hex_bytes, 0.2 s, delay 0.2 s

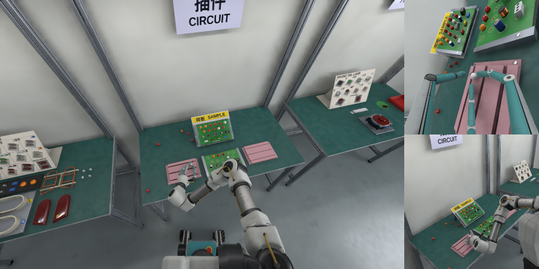R -85 1078 505, 20 45 87, -10 89 -44, 31, tips 0 -22 199, 19 11 200, -19 11 200. Base. Camera 1880, 0 81 58, 100 0 0

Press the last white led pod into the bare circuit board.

80480584C800800800D2D800800800800800800800800800800800800
